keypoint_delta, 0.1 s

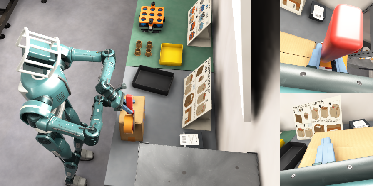R -74 1612 1103, 98 18 11, 11 0 -99, 0. L -82 1485 960, 69 68 -25, -9 -26 -96, 22. Base. Camera 2703, -2 81 59, 100 2 0

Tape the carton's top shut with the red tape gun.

R502506500498509504499509495 L503484508502509528498496486 B500500500
